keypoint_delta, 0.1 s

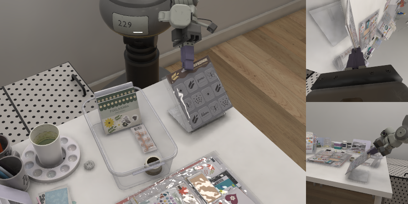R 94 842 1028, 1 58 -81, 45 -73 -52, 3. Camera 1004, -1 69 72, 100 1 0

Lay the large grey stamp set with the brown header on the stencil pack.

R510560511498483488490486493
